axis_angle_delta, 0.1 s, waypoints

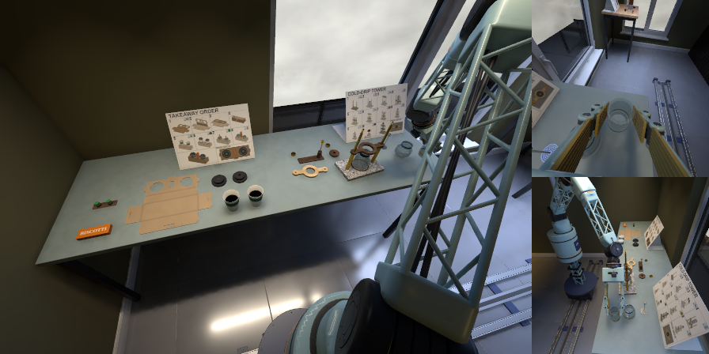R 674 -834 146, 3 -68 -73, -100 -3 -1, 58. Base. Camera 56 192 847, 64 -16 -75, -24 -97 0

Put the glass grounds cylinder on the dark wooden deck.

position: -0.9 6.6 4.7; rotation: 0.21 0.24 0.95 3.0; gripper: 4.9
base: 0.0 0.0 0.0
